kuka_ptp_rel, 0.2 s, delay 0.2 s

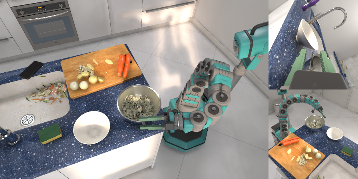R joints -56 2 -5 23 -75 25 40, 552 250 976, 92 -37 -13, -10 -55 83, 30. Torso joints 211. Camera 711 583 1695, -21 -57 -79, -94 35 0

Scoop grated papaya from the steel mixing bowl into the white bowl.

GRIP(0.0)
